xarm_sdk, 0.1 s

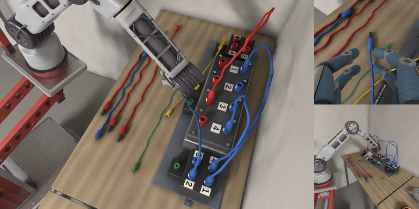R 548 -487 101, 47 49 -74, 80 -58 13, 24, tips 18 -20 147, 18 20 147, -18 20 147, -18 -20 147. Base. Camera 30 -827 852, 41 34 -85, 64 -77 1
arm.set_servo_cartesian([547.7, -487.5, 100.8, 170.0, -41.6, 60.8])
arm.set_gripper_position(164)
arm.move_thumb(18.4, -20.4, 147.0)
arm.move_index(18.4, 19.9, 146.6)
arm.move_middle(-18.4, 20.1, 147.0)
arm.move_ring(-18.4, -20.3, 146.7)
base.move(0.0, 0.0, 0.0)

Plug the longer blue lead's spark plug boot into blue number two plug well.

arm.set_servo_cartesian([579.8, -464.8, 84.9, 173.8, -49.8, 53.0])
arm.set_gripper_position(163)
arm.move_thumb(18.4, -20.3, 147.0)
arm.move_index(18.4, 20.4, 146.7)
arm.move_middle(-18.4, 19.8, 147.1)
arm.move_ring(-18.4, -20.4, 146.5)
base.move(-0.1, 0.0, 0.0)
